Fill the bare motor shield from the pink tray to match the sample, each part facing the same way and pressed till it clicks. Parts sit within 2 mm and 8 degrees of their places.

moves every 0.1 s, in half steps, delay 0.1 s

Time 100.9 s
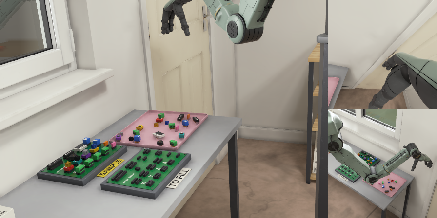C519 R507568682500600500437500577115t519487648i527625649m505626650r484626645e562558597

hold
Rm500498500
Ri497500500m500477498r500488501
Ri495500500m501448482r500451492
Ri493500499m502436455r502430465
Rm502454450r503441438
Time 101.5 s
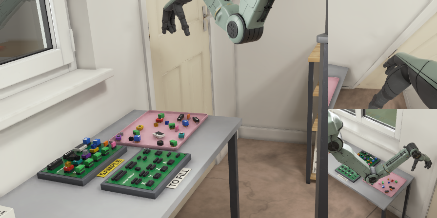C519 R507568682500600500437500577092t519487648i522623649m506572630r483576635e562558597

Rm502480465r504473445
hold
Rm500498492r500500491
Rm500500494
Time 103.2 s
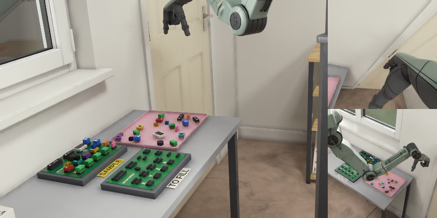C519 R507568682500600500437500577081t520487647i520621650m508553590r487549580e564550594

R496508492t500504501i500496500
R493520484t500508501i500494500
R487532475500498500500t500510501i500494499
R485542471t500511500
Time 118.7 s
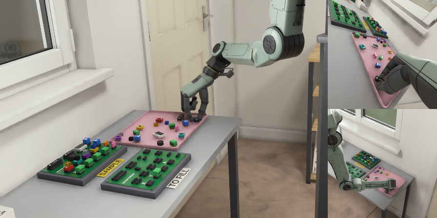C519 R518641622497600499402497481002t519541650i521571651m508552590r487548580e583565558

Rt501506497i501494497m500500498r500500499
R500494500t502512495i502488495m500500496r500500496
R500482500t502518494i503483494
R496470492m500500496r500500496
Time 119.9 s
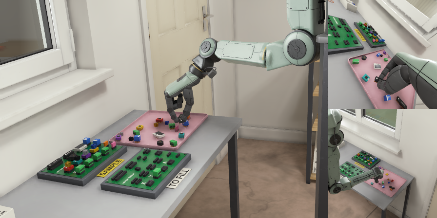C519 R501632592498600501400498504000t519543648i522568650m508553578r487550569e596565539

R454500424498518504500
R456500424498516502500m500501499r500501499
R458502424500516502500
R456500426500516502500
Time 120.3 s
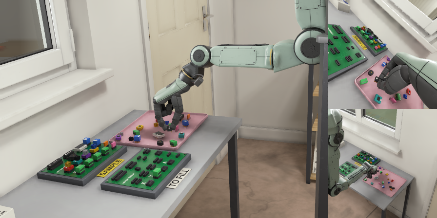C519 R491632575497600501401497517000t519544648i522568650m508554576r487551568e601565540

R456500426498516502500
R456500424498518502500
R456500422500518502500
R452500419500518502500
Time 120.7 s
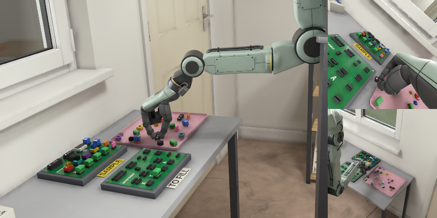C519 R481632558497600502405496530000t519544648i522568650m508554576r487551568e598565545

R450500415498518500500
R447500409498520500500
R443500405498522500500
R450498415498518500500
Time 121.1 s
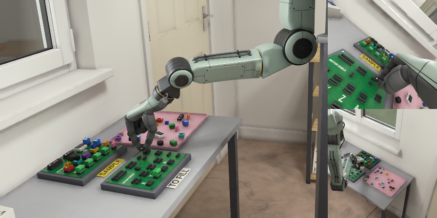C519 R469632539497600502410496544000t519544648i522568650m508554576r487551568e584566545

R463498434498514500500
R480504461498508500500
R491508484
R498510498t504515495
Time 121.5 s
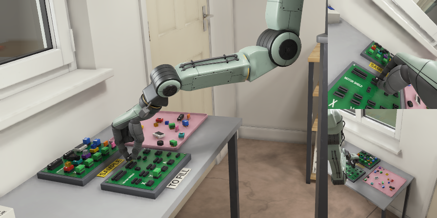C519 R464633529497600502414497550000t519543648i522568650m508554576r487551568e575565542

R498508500
R500506500
hold
hold
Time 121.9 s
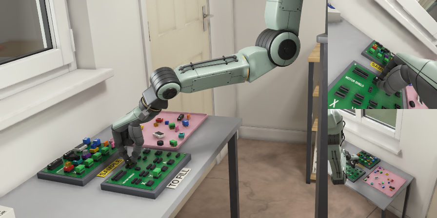C519 R464634529497600502414497550000t521543648i522568650m508554576r487551568e575565542

R500500500500502500500
hold
hold
R500502500502496502500
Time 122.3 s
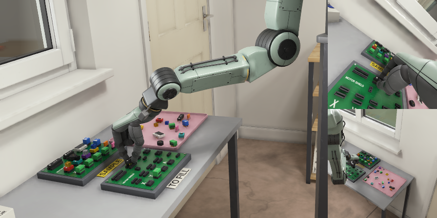C519 R464634529497600502414497551000t521543648i522569650m508554576r487551568e575565541

R502504502504496504500
R504506502504498502500
R502510500
R500512500
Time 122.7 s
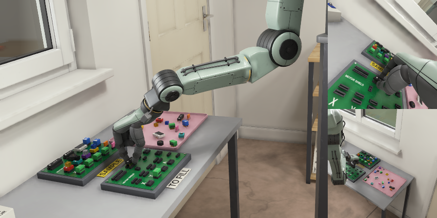C519 R464635529495600504413494549001t521542648i522570650m508554576r487551568e576565542

R500512500
R500514500500500500500
R502516500
R502518500
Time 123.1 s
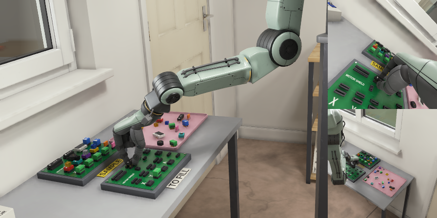C519 R464636529495600504413494549001t520542648i522570650m508554576r487551568e576565542

R502520500
hold
hold
R500508500
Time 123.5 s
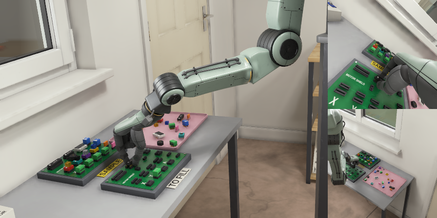C519 R464637529494600504413493549001t520542648i522570650m508554576r487551568e576565542

R498500500
R498494500
R498486500
hold
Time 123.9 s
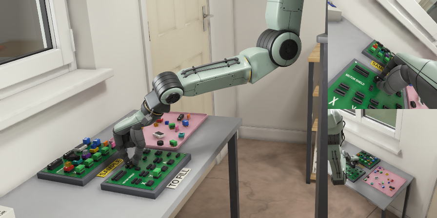C519 R464636529495600504413494549001t520541648i522570650m508554576r487551568e576565542

hold
hold
hold
R500500500
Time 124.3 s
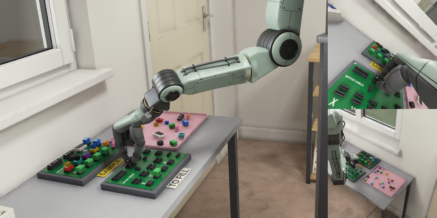C519 R464635529495600504413494549001t520541648i522570650m508554576r487551568e576565542

hold
hold
R502502500504500496500t501517495
R502504498508500494500
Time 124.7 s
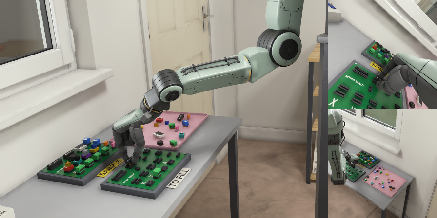C519 R464635529496600505413494549001t520542648i522570650m508554576r487551568e575565541

R500506498506500496500
R498508500
R500510500
R502512500
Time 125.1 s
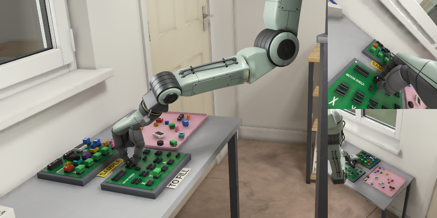C519 R464636529498600508413494549001t519542648i522570650m508554576r487551568e574564541

R502514502
R502518502
R504520502
R504520502
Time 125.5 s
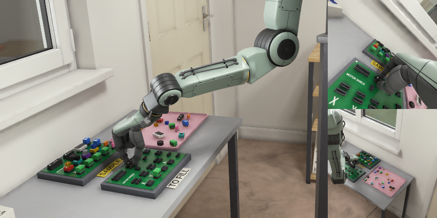C519 R464637529497600508413494549001t519542648i522570650m508554576r487551568e574564541

hold
R504518502
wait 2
R502512502t501509497i501491497
R502506502t501500500i500499500
R500504502t500499500i500501500
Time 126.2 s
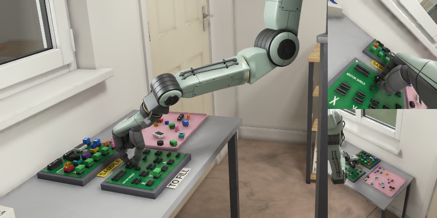C519 R464637529497600508413494549002t519541648i521570650m508554576r487551568e574565541

R502502502
R502500502t500499500i500501500
R502498502i500501500
R500490502t500497500i500503500
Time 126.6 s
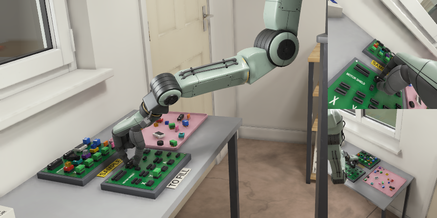C519 R464637529498600508413494549005t519539649i521572651m508554576r487551568e574565541

R500482504t500499500i500501500
R501472518500498500500t500496500i499504500m500500501r500499501
R502468540500496500500t501494500i499506500m500498505r500498506
R500476570498492500500t501495500m500496507r500497508
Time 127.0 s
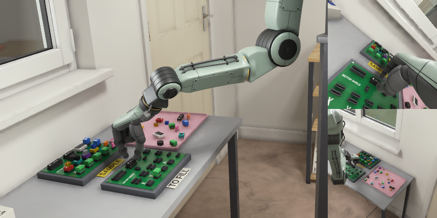C519 R464631533498600508412494548011t519535649i521576650m508554578r487550569e576565542

R501486594496490500500m500499505r500498508
R503494606496490502500m500500503r500499506
R502498608498488502500m500500503r500500504
R502500610498488500500m500500503
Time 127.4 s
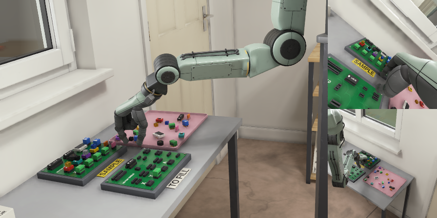C519 R465629556497600504408496540014t520533649i521580651m508552584r487548578e581565546

R502500608498490500500m500500503
R503504606498490502500m500500503
R503506598498490502500m500500503
R502512576500492500500
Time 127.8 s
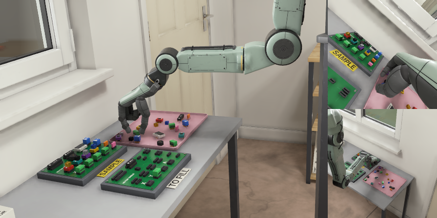C519 R465630578497600501405496532014t520533649i521580651m508551587r487548579e579565548

R501520550500494500500m500501502
R501520526
R499514510
R502508500
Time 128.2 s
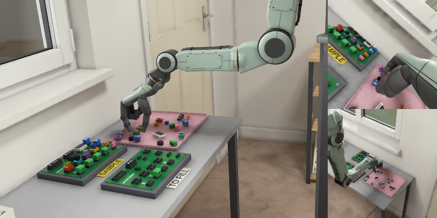C519 R465634586497600500405497530014t520533649i521580651m508552589r487548579e577565550

hold
hold
hold
R496508494500502498500
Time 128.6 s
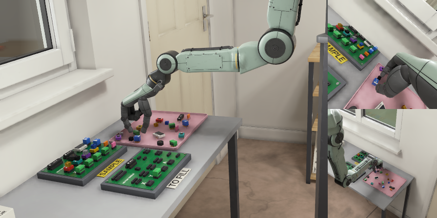C519 R466634586497600501405496530014t520533649i521580651m508552589r487548579e577565550

R497514488500504498500
R499520490
R500524496500502500500t500501500i500497499
R500520500t500505500i501493500
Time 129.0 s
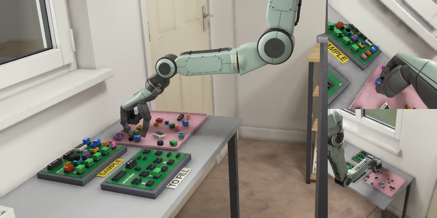C519 R465638584498600501405497532014t520533649i521579650m508552589r487548579e576565550

R500512500i500494500
R500506500t500504500i500495500
Rt500504500i501494500
Rt500501499i500497499
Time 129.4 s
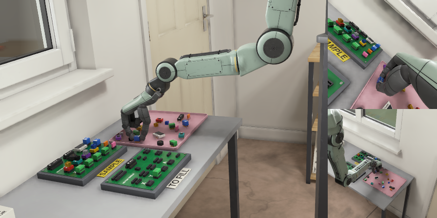C519 R465640584497600501405497532007t520537649i521573651m508552589r487548579e576565550

Rt500504499i501494498m500500499r500500499
R500500500t501509497i502491496m500500496r500500496
R500492496500506500500t501515496i502486496
R503482490500514500500t502517495i502486495m500500496r500500496
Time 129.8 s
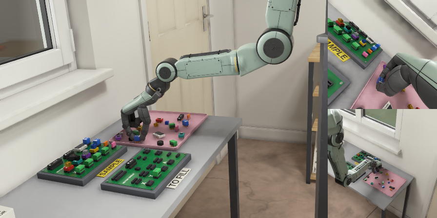C519 R465639583497600501406497534005t520537648i522571650m508552586r487548576e576565550

R505476482500524500500m500500496r500500497
R507474476500534500500i503485495m500500496r500500497
R507474474500540500500m500500496r500501497
R508474470500542500500m500500496r500501497
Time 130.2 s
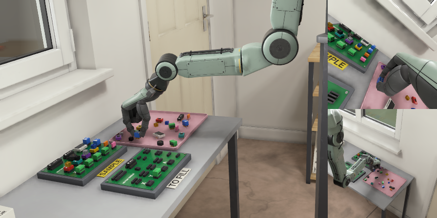C519 R466634579497600501417497555005t520538648i522571650m508552581r487549572e579565548

R508476468500544498500
R510478468500548498500m500500497r500501497
R510486464500552498500
R510494462500556498500m500501498r500501498
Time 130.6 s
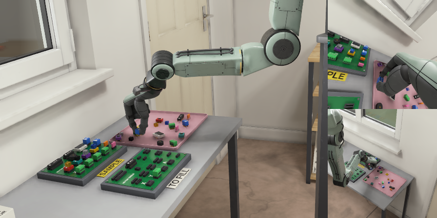C519 R469629572498600502442497581005t520538648i522571650m508553578r487550569e577565546

R510500458500560498500
R510502454500566498500m500501499r500502499
R510500454500568498500
R512500455500568498500
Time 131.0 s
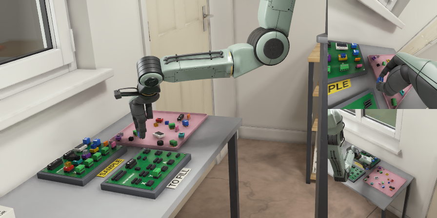C519 R471629563498600504487496599005t520538648i522571650m508554576r487552567e565563542

R512502455498568496500
R512500455498566496500
R510500460498556496500
R510502470498544496500
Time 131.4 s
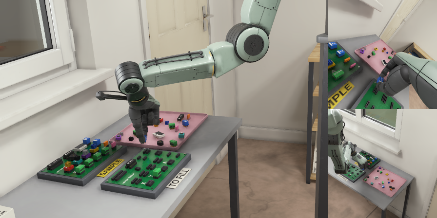C519 R474629553500600504535496594005t520538648i522571650m508554576r487552567e550558538

R507506482498528498500
R503512490498512498500t503516496
R500516496498504498500
R500514500
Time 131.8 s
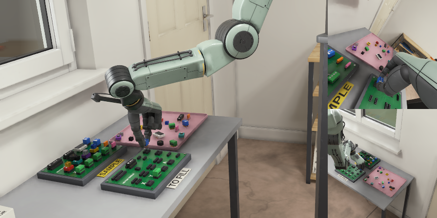C519 R475632551501600504547496588005t520538648i522572650m508554576r487552567e545555536

R500508500
R500504500498500500500
hold
hold
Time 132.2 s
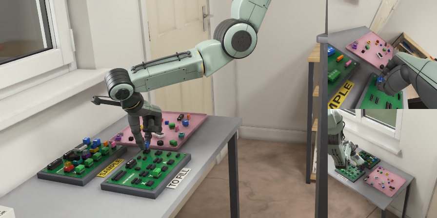C519 R475633551501600503547497588005t520538648i522572650m508554576r487552567e545555536

R500500500498504498500
R500500498496506496500
R500502498496506496500
R500504500496506496500
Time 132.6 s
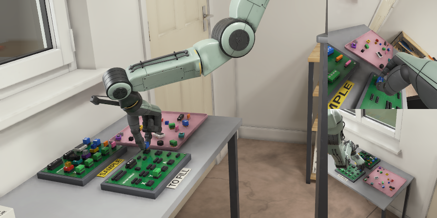C519 R475633550504600501550497586005t520538648i522572650m508554576r487552567e542554537

R500506500
R500508500
R500510500
R500510500
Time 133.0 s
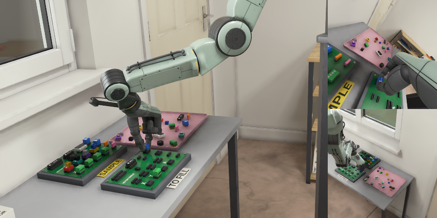C519 R475634550505600500551498586005t520539648i522572650m508554576r487552567e541553537

R502514500
R502516500t504515495
R502516500
R502516500
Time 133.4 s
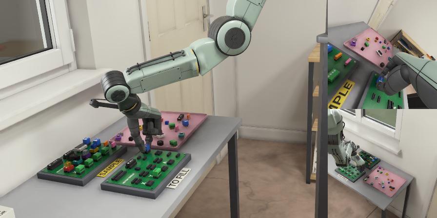C519 R475636550505600500552498586005t520539648i522572650m508554576r487552567e540553537

R502514500
R502514500
hold
hold
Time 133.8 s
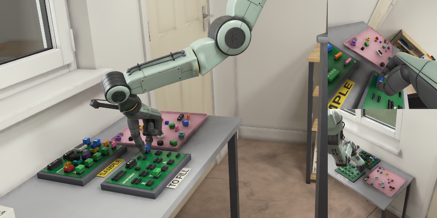C519 R475636550504600500552498586005t520539648i522572650m508554576r487552567e540553537

R502508500t502508498i501492498
R500502500t500499500i500499500
R500500500i500501500
R500498500
R500492500t501500500i500501500
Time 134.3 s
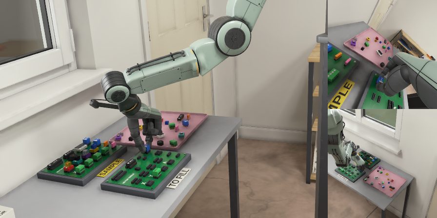C519 R475636550505600500551498586008t520537648i522573650m508554576r487552567e541553537

R500482500t500501500i500499500
R502470508t500497500i499502500
R505464520t500492500i499508499m500500502r500498504
R514470549502502500500t499491500i498510499m500500505r500499506
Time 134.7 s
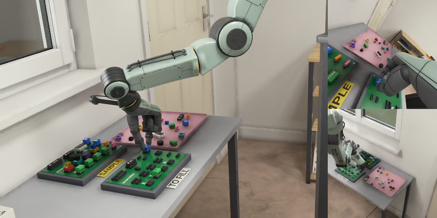C519 R475631552504600500551498586010t520535648i522575650m508554576r487552567e543555538

R522480575502506502500t499495501m500499505r500499506
R525490593502514502500i499503500m500498509r500499507
R527498602504524502500m500499508
R525510599504538502500m500500503r500498505
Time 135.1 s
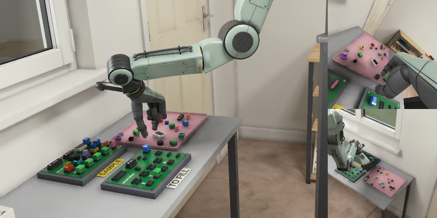C519 R479627569503600500558498581020t519528649i520584650m508552585r487550576e548557545

R523520593504546500500m499500503
R518526573504540500500m499500502
R514526549502530500500
R509522524502516500500m500501501
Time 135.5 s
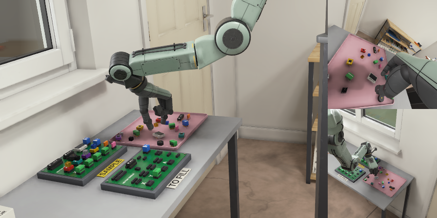C519 R484631587503600501579497561020t519529649i520584650m508552589r487548579e543555553

R502514508502506500500
R500508500
hold
hold
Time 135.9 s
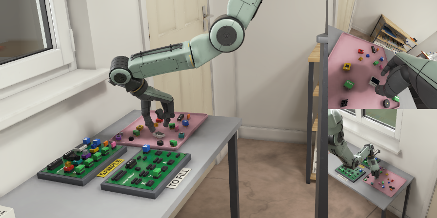C519 R485634589503600502583497556020t519529649i520584650m508552589r487548579e541554553

hold
hold
R498512506
R495524512500500502500
R495530510
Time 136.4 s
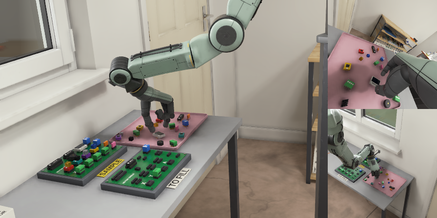C519 R484636590502600502582497556020t519529649i520584650m508552589r487548579e540553554

R498528504t500503499
R500520500t500507499i500496500
R500510500t500506500
R502504500
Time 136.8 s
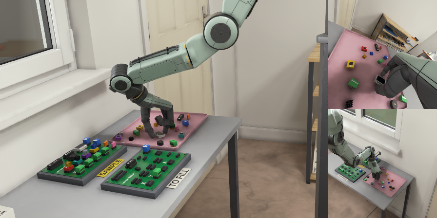C519 R484641590502600502583497556015t519533648i520582650m508552589r487548579e537552555

Rt500503500i500496500
Rt500504500
R500502500t500500499i500501500
Rt500504499i500497499
Rt501507498i501493498m500500497r500500497
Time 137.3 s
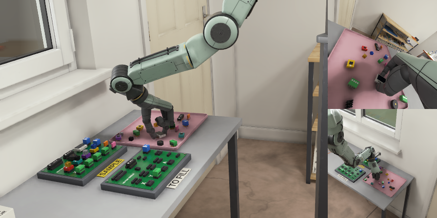C519 R484642590502600502583498556012t519535648i520580650m508553589r487548579e538552555

R500498498t501511497i501488497m500500496r500500496
R498492494500494500500t501515496i502486496
R497482488500484500500t501515496i502486496m500500496r500500497
R493472472500468500500i502486496m500500496r500500497
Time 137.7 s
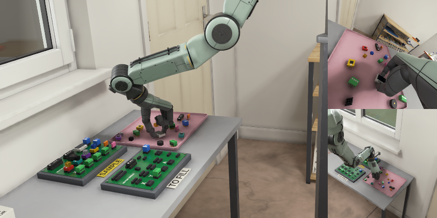C519 R483640589502600502579498561010t519537648i520578649m508553585r487548575e540553553

R490464455500450500500t502515496m500500496r500500497
R489456445500440500500m500500496r500501497
R489450443500438500500m500500496r500501497
R487460441500436500500
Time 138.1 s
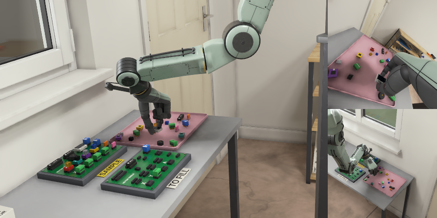C519 R481630578501600502547498588010t519537648i520579649m508553579r487549571e554560546

R485476441500432500500m500500497r500501497
R485490439500430500500
R485496437500430502500m500501498r500501498
R487500437500428502500
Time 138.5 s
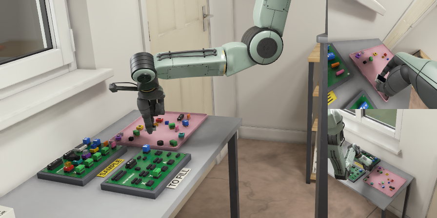C519 R478627565500600503497497600010t520537648i520579649m508553576r487550568e568564543

R487500439500428502500r500502499
R485500439500430502500
R485502439500430502500
R485502439498430500500
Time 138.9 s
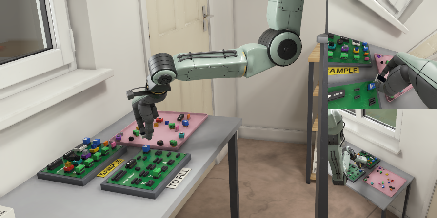C519 R474627552499600503446496584010t520537648i520579649m508554576r487552567e579565544

R485500439498432502500
R487506447498442502500
R492518462498456502500
R493526476498472502500
